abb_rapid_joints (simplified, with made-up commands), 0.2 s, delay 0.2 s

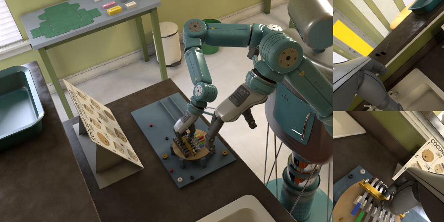R joints 107 38 -113 113 53 -67 91, 514 -148 99, 1 1 -100, 100 -5 1, 2, tips 15 34 124, 16 58 126, 6 45 62. L joints 127 20 -56 45 63 -108 19, 564 240 525, 0 0 -100, -100 0 0, 96, tips 15 12 123, 21 -106 124, 4 -106 125. Torso joints 353. Base. Camera 876 701 1137, -25 -69 -68, -89 44 -13
T_ROB_R: MoveAbsJ [107.2,37.7,-113.3,113.4,52.8,-67.1,91.2], v10, fine, tool0;
T_ROB_R: g_MoveTo 2.2;
T_ROB_R: Set_thumb [15.5,34.3,124.1];
T_ROB_R: Set_index [15.8,58.0,126.0];
T_ROB_R: Set_middle [6.4,44.9,62.5];
T_ROB_L: MoveAbsJ [126.7,19.8,-56.3,45.1,62.9,-107.9,19.4], v10, fine, tool0;
T_ROB_L: g_MoveTo 96.0;
T_ROB_L: Set_thumb [15.2,12.0,123.1];
T_ROB_L: Set_index [21.2,-105.6,124.2];
T_ROB_L: Set_middle [4.1,-106.2,125.3];
Set_torso [352.8];
Set_base [0.0,0.0,0.0];

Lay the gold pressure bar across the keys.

T_ROB_R: MoveAbsJ [107.2,37.7,-113.3,113.4,52.9,-67.1,91.2], v10, fine, tool0;
T_ROB_R: g_MoveTo 8.9;
T_ROB_R: Set_thumb [15.3,29.2,123.6];
T_ROB_R: Set_index [14.7,63.0,125.6];
T_ROB_R: Set_middle [6.3,44.9,62.3];
Set_base [-0.1,-0.2,0.0];
